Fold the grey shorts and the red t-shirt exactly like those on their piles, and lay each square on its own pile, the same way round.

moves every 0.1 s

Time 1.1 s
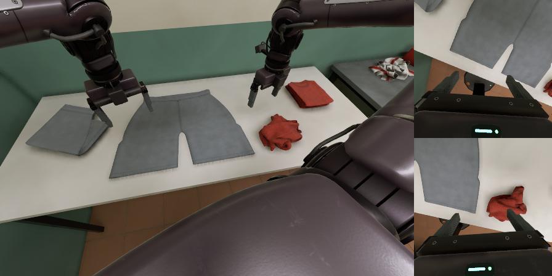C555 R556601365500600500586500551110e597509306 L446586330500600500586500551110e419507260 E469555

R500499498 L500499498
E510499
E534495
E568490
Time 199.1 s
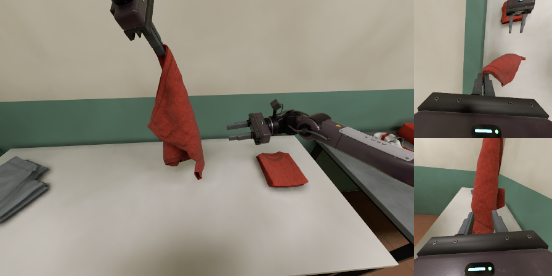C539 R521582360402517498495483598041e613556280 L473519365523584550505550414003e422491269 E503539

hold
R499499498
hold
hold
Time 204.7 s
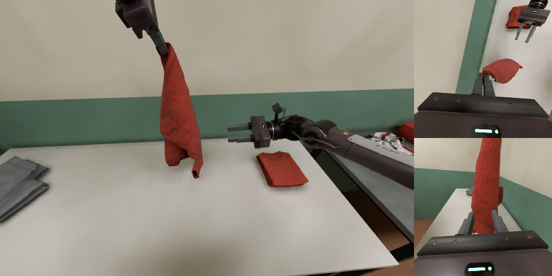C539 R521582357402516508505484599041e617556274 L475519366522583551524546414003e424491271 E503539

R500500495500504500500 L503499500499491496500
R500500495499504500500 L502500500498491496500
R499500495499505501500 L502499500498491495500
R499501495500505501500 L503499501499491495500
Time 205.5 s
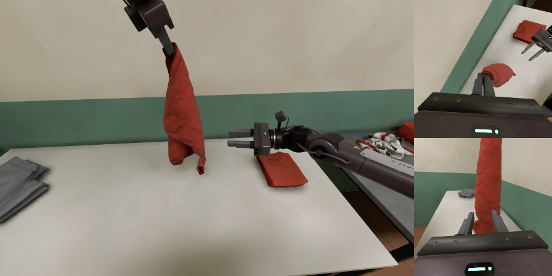C539 R521584354403514521519486597041e622559267 L478519368518583552553536423003e428491272 E503539

R499500494499506501500 L502499500499489495500
R499501494499506501500 L503500501499489494500
R500501494500506501500 L503500501498489494500
R499501494500506501500 L503499501498489495500e513498503
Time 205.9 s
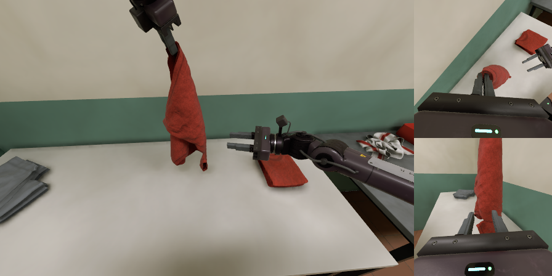C539 R521584352406513530528488595041e625560263 L480519369517583553568529432003e430491274 E503539

R500501494499506501500 L503499501498489495500
R500501494499505501500 L504499500498489494500e512499502
R499501494499506500500 L503500501498488494500
R498501494499506500500 L502499501498488494500
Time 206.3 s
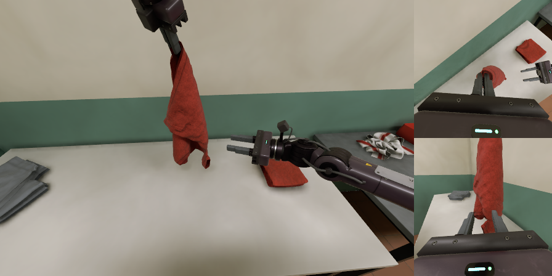C539 R521585350408513538537490592041e626560259 L482519370514584553580521444003e435490274 E503539

R499501494499506501500 L502499501498489494500
Le507500502
L500500499500498499500
hold
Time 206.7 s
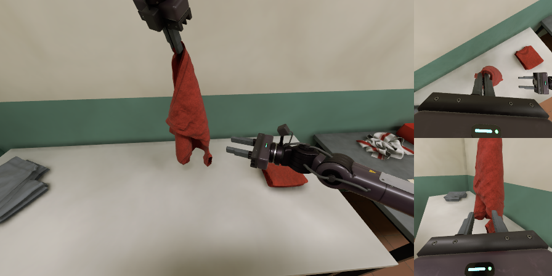C539 R521586349410512543542491590041e627560257 L483519371513584552587516452003e437490274 E503539

hold
R499499499
L498499498
L497499498
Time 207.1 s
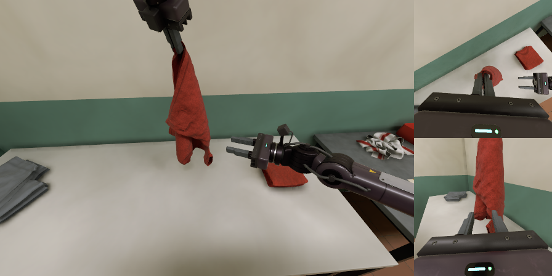C539 R521586349410512543542491590041e627560257 L483519371513584552587516453003e437490274 E503539

L496499497
hold
hold
hold
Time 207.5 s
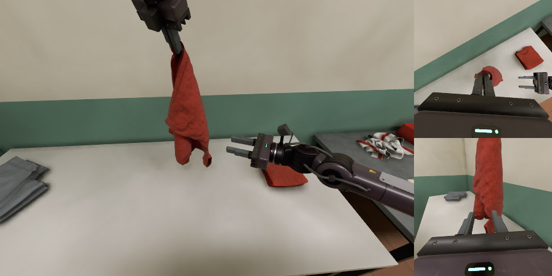C539 R521586349410512543542491590041e627560257 L482519370513584552587516453003e436490274 E503539

hold
R499500497500503500500 L500500500499495497500
R499501494500505500500 L502500501498490495500
R499501493499506501500 L503499501498488495500e514501503
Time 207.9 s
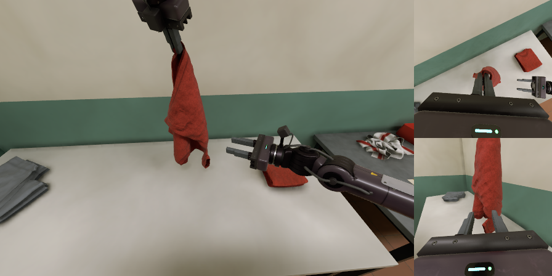C539 R521586348412512546545491589041e628560255 L483519371513585552590512459003e438490275 E503539

R500501494499506501500 L503499500499488495500
R500501494499506501500 L503499500499488494500e512500502
R499500494499506501500 L503500500498489494500
R498501494499506500500 L502499501498489494500
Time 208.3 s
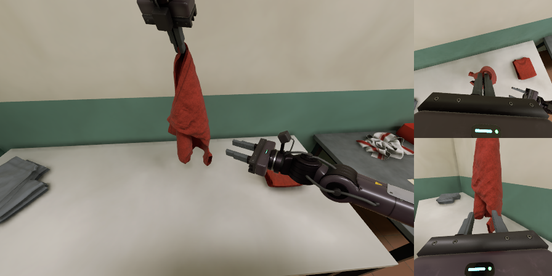C539 R522586346416512553552493585041e629561252 L485519372510585552596505473003e442490275 E503539

R499501494499506500500 L502499501498489494500e514501503
R499501494500506501500 L503500501498489495500
R499501494500505501500 L503499500499489495500
R499501494499505501500 L502499500499489494500
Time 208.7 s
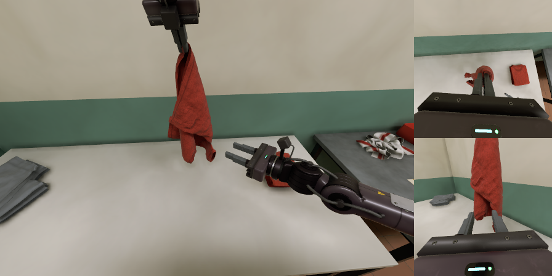C539 R522587344421511561561495579041e630561250 L487519373508586551600495492003e447490276 E503539

R499501495499505501500 L501500501498490495500e514503504
R499501495499505500500 L502500501498490495500
R499500495500505500500 L503499501499490495500
R499500495500505501500 L502500500499491495500
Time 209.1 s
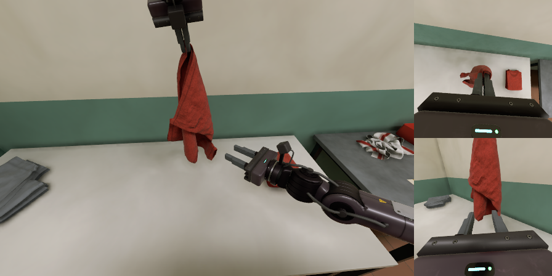C539 R522588342426512567567496574041e630562249 L488519374507586550599487507003e452492277 E503539

R499501495499505501500 L501500500498491496500e515505503
R499501495499505500500 L501500500498491496500
R499500495500505500500 L502499500499491496500e513504502
R499500495500504501500 L501500500499492496500
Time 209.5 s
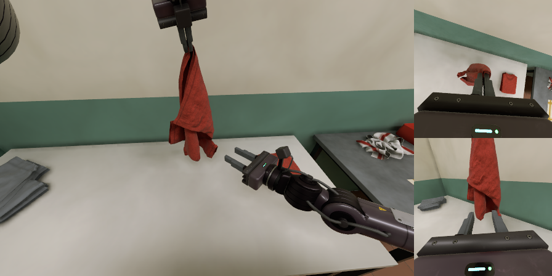C539 R522589340432511572572498569041e630562248 L490520375506587548596482521003e457493278 E503539

R498501495499504501500 L500500499499493496500
R498501496499504500500 L501500499499493496500
R498500496500503500500 L501500500499493496500e512506502
R499500496500503500500 L501500500499493497500
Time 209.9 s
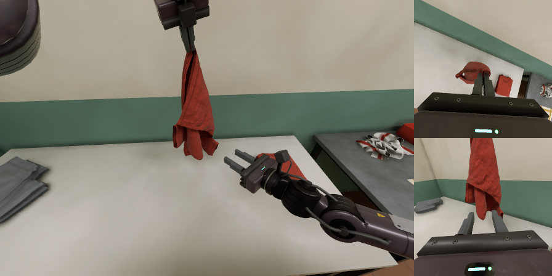C539 R522589339436512576576499565041e630563248 L491519376506588547592477532003e461494278 E503539

R500500496500503500500 L501499498499494497500e509504502
R499500497500503501500 L501499498499495497500
R498500497 L499500499500496498500
R498499498500501500500 L499500499500497498500
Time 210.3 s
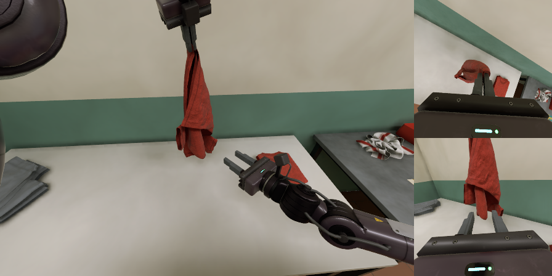C539 R521589338438511578578500562041e630564248 L492519376505588547588474539003e464495279 E503539

hold
L498500498500500500500
hold
hold
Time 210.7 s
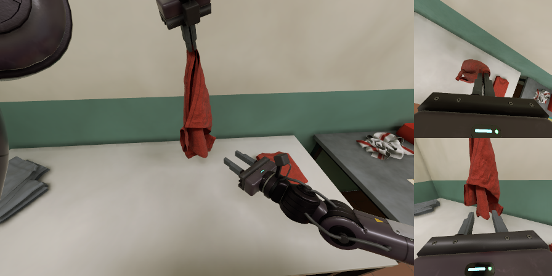C539 R522589338439511578579500562041e630564248 L492519376506588546588474540003e465495279 E503539

hold
hold
R499500499 L498501498
hold
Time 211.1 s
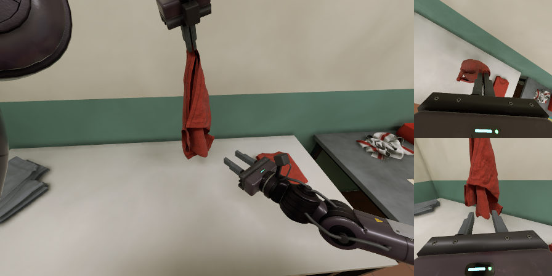C539 R522589338439511578579500562041e630564248 L492519376506588546588474540003e464495279 E503539

hold
hold
hold
hold
